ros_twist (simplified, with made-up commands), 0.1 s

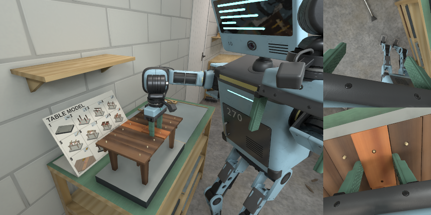R 474 -120 218, 1 0 -100, 77 63 1, 55. L 400 318 440, 0 0 -100, 0 -100 0, 110. Base. Camera 699 459 621, -36 -83 -43, -92 39 1

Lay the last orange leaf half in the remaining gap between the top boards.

right_twist: {linear: {x: 0.000, y: 0.000, z: 0.000}, angular: {x: 0.00, y: 0.00, z: 0.00}}
right_gripper: {position: 0.068}
left_twist: {linear: {x: 0.000, y: 0.000, z: 0.000}, angular: {x: 0.00, y: 0.00, z: 0.00}}
left_gripper: {position: 0.110}
cmd_vel: {linear: {x: 0.000, y: 0.000}, angular: {z: 0.00}}
